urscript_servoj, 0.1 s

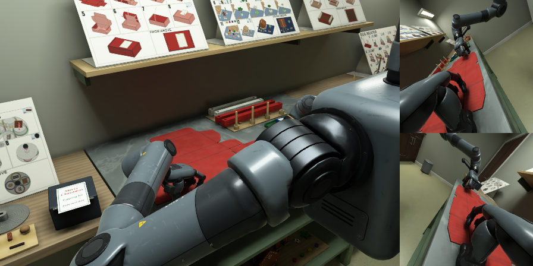R joints 6 35 -10 119 74 -77 -44, 482 -149 5, 5 20 -98, 26 94 21, 25, tips 18 18 107, 26 74 109, 6 44 75, -13 40 67. L joints 15 66 -28 118 97 -52 -45, 484 171 6, 6 -20 -98, -25 95 -21, 25, tips 17 -18 108, 26 -74 109, 6 -44 75, -13 -40 67. Torso joints 636. Base. Camera -172 525 555, 77 -47 -42, -54 -84 -5
servoj([0.1052, 0.6196, -0.1732, 2.0696, 1.2940, -1.3496, -0.7610]) # right
rq_move(189) # right
set_thumb([0.018, 0.018, 0.107]) # right
set_index([0.026, 0.074, 0.109]) # right
set_middle([0.006, 0.044, 0.075]) # right
set_ring([-0.013, 0.040, 0.067]) # right
servoj([0.2675, 1.1557, -0.4801, 2.0650, 1.6909, -0.9040, -0.7936]) # left
rq_move(189) # left
set_thumb([0.017, -0.018, 0.108]) # left
set_index([0.026, -0.074, 0.109]) # left
set_middle([0.006, -0.044, 0.075]) # left
set_ring([-0.013, -0.040, 0.067]) # left
set_torso([0.636])
set_base([0.000, 0.000, 0.0000])

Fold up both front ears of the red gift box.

servoj([0.1076, 0.6141, -0.1823, 2.0704, 1.2889, -1.3439, -0.7562]) # right
rq_move(193) # right
set_middle([0.006, 0.044, 0.074]) # right
servoj([0.2723, 1.1461, -0.4896, 2.0648, 1.6825, -0.8988, -0.7865]) # left
rq_move(192) # left
set_thumb([0.018, -0.019, 0.107]) # left
set_middle([0.006, -0.043, 0.075]) # left
set_base([0.000, 0.000, 0.0002])
